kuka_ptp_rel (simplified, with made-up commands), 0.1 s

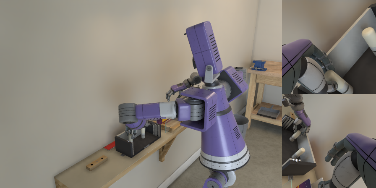R joints 54 88 -49 133 80 -31 -9, 391 -210 263, 36 11 -93, 56 77 31, 44, tips 15 17 124, 24 76 125, 6 76 125, -10 40 66. L joints 99 42 -125 110 10 -46 95, 500 117 91, 25 0 -97, -91 33 -24, 19, tips 16 -30 124, 24 -64 126, 5 -64 126, -10 -42 56. Torso joints 528. Base. Camera -498 1185 941, 60 -71 -36, -77 -64 -3

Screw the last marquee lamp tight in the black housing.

R: PTP_REL {A1 0.13, A2 0.09, A3 0.13, A4 0.05, A5 0.14, A6 -0.03, A7 -0.03}
R: GRIP(44.2)
L: PTP_REL {A1 4.66, A2 -1.43, A3 -5.68, A4 -3.05, A5 -1.24, A6 11.79, A7 -4.57}
L: GRIP(4.6)
